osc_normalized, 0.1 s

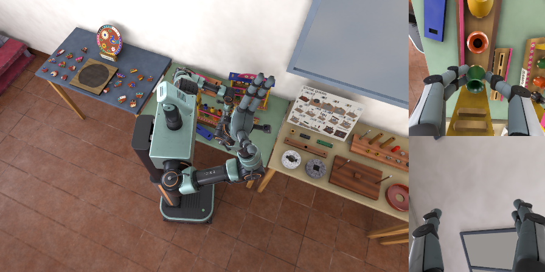R 321 -257 2087, 22 -31 93, 15 95 28, 126, tips 0 -75 146, 12 74 147, -12 74 147. L 297 444 919, 0 0 -100, 34 94 0, 27, tips 0 22 145, 12 -21 147, -12 -23 147. Base. Camera 243 -541 2553, -5 44 -90, 100 7 -3

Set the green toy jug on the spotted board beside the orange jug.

[0.000, 0.000, 0.000, 0.000, 0.000, 0.000, -1.00, 0.000, 0.000, 0.000, 0.000, 0.000, 0.000, 0.000, 0.000, 0.000, 0.001, 0.003, -0.011, 0.000, -0.006, 0.020, 0.80, 0.000, 0.000, 0.000, 0.000, 0.000, 0.000, 0.000, 0.000, 0.000, 0.000, 0.000, 0.000]
